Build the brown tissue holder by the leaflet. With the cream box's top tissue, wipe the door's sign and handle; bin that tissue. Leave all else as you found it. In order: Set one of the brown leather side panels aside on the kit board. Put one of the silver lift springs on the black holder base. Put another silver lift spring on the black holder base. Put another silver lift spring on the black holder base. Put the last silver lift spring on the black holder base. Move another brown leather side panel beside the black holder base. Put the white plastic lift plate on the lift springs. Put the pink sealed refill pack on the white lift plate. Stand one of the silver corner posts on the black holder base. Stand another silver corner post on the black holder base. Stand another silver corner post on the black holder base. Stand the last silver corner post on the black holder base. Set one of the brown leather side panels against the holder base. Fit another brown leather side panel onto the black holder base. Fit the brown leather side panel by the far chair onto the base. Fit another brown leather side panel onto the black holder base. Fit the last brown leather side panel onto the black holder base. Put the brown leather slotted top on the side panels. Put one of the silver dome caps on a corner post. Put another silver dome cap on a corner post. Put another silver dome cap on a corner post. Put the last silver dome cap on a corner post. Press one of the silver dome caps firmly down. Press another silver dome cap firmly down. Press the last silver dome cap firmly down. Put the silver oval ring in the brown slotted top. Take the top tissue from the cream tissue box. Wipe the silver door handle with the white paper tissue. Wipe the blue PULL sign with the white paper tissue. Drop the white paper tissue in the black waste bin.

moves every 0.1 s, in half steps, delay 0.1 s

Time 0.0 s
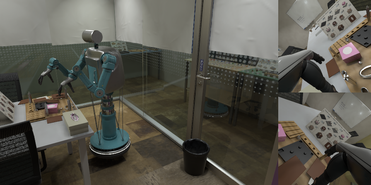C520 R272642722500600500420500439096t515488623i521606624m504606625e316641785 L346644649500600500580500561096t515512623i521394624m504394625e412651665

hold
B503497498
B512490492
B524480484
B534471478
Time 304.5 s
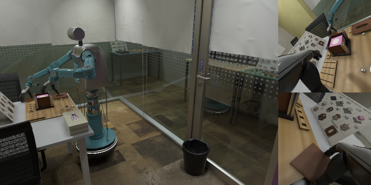C520 R207691732500600498458498409096t515487623i521601626m504602625e268618795 L314644644500600500596500473096t515529613i522378614m504377615e406592618

Rt500511503i500498501m500498501
Rt500512503i499497501
Ri499496501m500497500
Rt500512503i499491502m500495500
Rt500511503
hold
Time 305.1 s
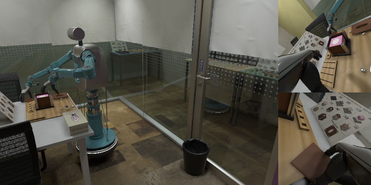C520 R207691732501600498458498409096t515489623i521600626m504600626e268618795 L314644644500600500596500473096t515529613i522378614m504377615e406592618

Ri500493501
Rt501517504i500490502m500495500
Rt501518504
R500496500
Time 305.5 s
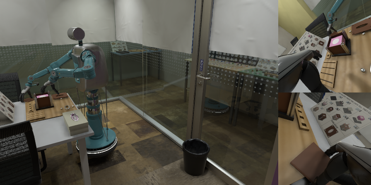C520 R207691732501600498458498409095t515490624i521600626m504599626e268618795 L314644644500600500596500473096t515529613i522378614m504377615e406592618

R500488500i500489502
R504484498
R512484491
R517488487e497492516
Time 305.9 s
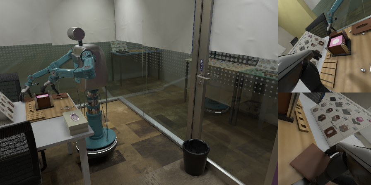C520 R208688731500600498458498409094t515491624i521600626m504599625e268617798 L314644644500600500596500473096t515529613i522378614m504377615e406592618

R521492485
R521494487
R525496485
R519496489
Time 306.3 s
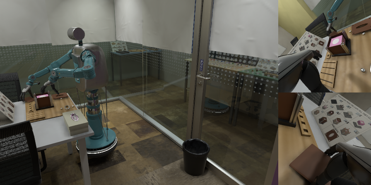C520 R212687729500600498458498409094t515491624i521600626m504599625e268616800 L314644644500600500596500473096t515529613i522378614m504377615e406592618

hold
Rt500517503i499488502m500494500
Rt500508501i500496500
Rt499488497i500509498m500504500
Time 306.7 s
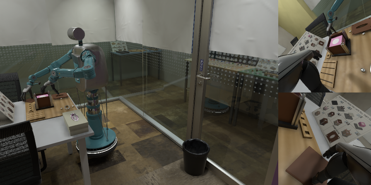C520 R214687728500600498458498409068t516508627i521588628m504593625e268617801 L314644644500600500596500473096t515529613i522378614m504377615e406592618

Rt500481496i501517497m500512500
Rt500477493i500520494m500517497
Rt500479492i500517492m500517494
Ri500512494
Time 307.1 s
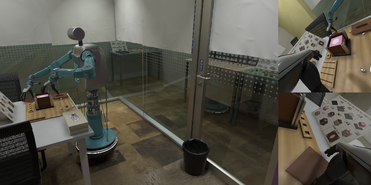C520 R214687728501600498458498409096t516488623i521606624m504607624e268617801 L314644644500600500596500473096t515529613i522378614m504377615e406592618

Rt500494496i500507495
Rt500499499i500502498
R504500500502500500500
R512498499506500500500
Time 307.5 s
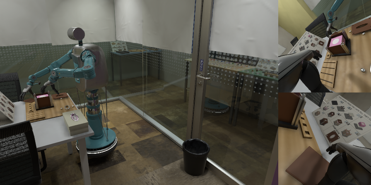C520 R214687728501600498458498409096t515479618i521615619m504615620e268617801 L314644644500600500596500473096t515529613i522378614m504377615e406592618

R518496499508500498500
R520496501508502498500
R518494501506502498500
R518494501506500498500
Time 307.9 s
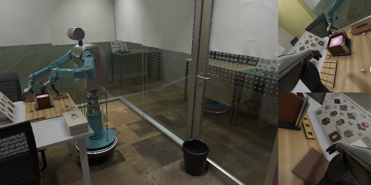C520 R218686728502600503457504410096t515479618i521614619m504615620e267616803 L314644644500600500596500473096t515529613i522378614m504377615e406592618

R520496499506500498500
R520496499508500498500
R514496499506500498500
R508498500
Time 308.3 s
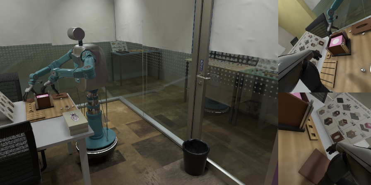C520 R222685728503600508458508410096t515479618i521614619m504615620e267615804 L314644644500600500596500473096t515529613i522378614m504377615e406592618

hold
hold
hold
R500512500
R500524500
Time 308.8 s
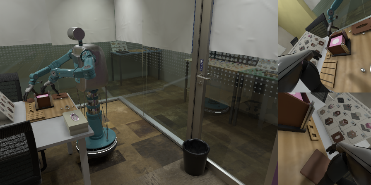C520 R222685728504600508458509410096t515479618i521614619m504615620e267615804 L314644644500600500596500473096t515529613i522378614m504377615e406592618

R502522504
R502512506
R503506512
R505502516
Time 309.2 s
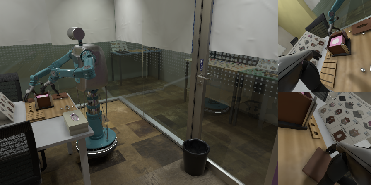C520 R223689729504600508458509410096t515479618i521614619m504615620e268617804 L314644644500600500596500473096t515529613i522378614m504377615e406592618

R505500518
R503500518
R503500518m500499501
R503500518
